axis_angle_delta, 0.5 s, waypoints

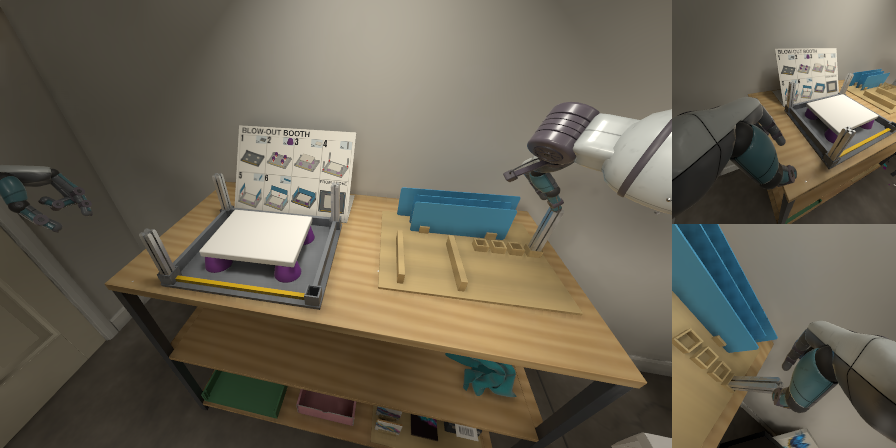R 725 -637 189, -19 -56 -81, 95 -30 -1, 21, tips 21 29 153, 23 87 155, 9 54 93. L 824 521 189, -28 -50 -82, -87 49 0, 25, tips 22 -26 154, 22 -90 155, 9 -54 93. Base. Head -9 36. Camera 232 -14 533, 80 -12 -59, -15 -99 0

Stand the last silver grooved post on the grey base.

right position: -0.7 -1.9 -3.2; rotation: -0.73 0.04 -0.69 0.4; gripper: 2.1; thumb: 0.0 0.1 0.0; index: 0.0 -0.1 0.0; middle: 0.0 0.0 0.1
left position: 0.0 0.0 0.0; gripper: 2.5; thumb: 0.0 0.0 0.0; index: 0.0 0.0 0.0; middle: -0.1 0.0 0.0
base: 0.0 0.0 0.0
head: -0.1 0.0
